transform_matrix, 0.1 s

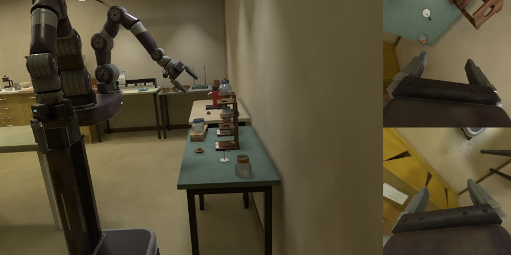R 141 -537 1069, 0 1 -100, 52 85 1, 94. L 502 152 1132, 69 -6 -72, 61 58 54, 94. Base. Camera 582 -1294 1303, -6 96 -27, 100 4 -8
right matrix: -0.852 0.523 0.005 0.141 0.523 0.852 0.005 -0.537 -0.001 0.007 -1.000 1.069; gripper: 0.094
left matrix: -0.386 0.607 0.694 0.502 0.811 0.583 -0.058 0.152 -0.440 0.541 -0.717 1.132; gripper: 0.094
base: 0.000 0.000 0.000

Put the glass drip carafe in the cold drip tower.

right matrix: -0.852 0.523 0.003 0.141 0.523 0.852 0.005 -0.537 0.001 0.006 -1.000 1.068
left matrix: -0.325 0.598 0.732 0.513 0.847 0.529 -0.056 0.149 -0.421 0.602 -0.679 1.133
